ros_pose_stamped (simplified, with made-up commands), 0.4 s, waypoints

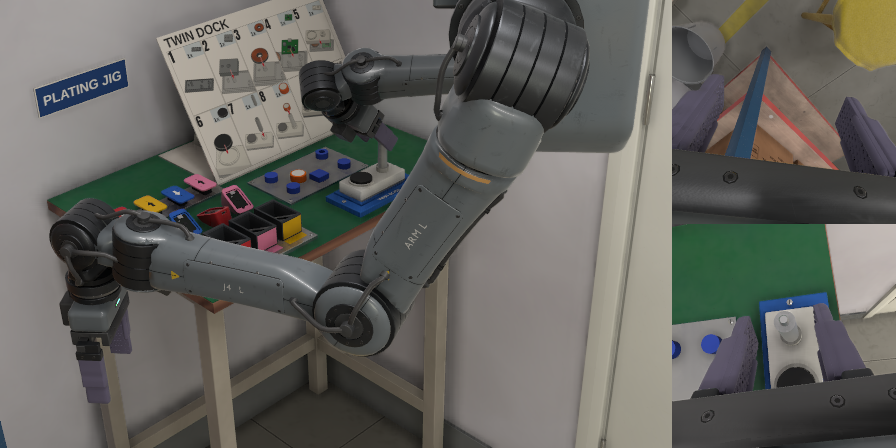R 228 -589 931, -43 -55 -72, -79 61 0, 48. L 540 103 919, 0 0 -100, 0 100 0, 94. Base. Camera 111 1174 1783, 10 -86 -51, -99 -10 -3
right_pose: {position: {x: 0.2281, y: -0.5892, z: 0.9308}, orientation: {x: 0.409, y: -0.832, z: 0.164, w: 0.338}}
right_gripper: {position: 0.0483}
left_pose: {position: {x: 0.5399, y: 0.1028, z: 0.9194}, orientation: {x: 0.000, y: 1.000, z: 0.000, w: 0.000}}
left_gripper: {position: 0.0940}
base: {forward: 0.0000, left: 0.0000, turn_left: 0.000}

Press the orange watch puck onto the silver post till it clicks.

right_pose: {position: {x: 0.2930, y: -0.6016, z: 0.9694}, orientation: {x: 0.383, y: -0.887, z: 0.122, w: 0.228}}
right_gripper: {position: 0.0482}
left_pose: {position: {x: 0.5400, y: 0.1028, z: 0.9193}, orientation: {x: 0.000, y: 1.000, z: 0.000, w: 0.000}}
base: {forward: -0.0003, left: -0.0001, turn_left: 0.000}
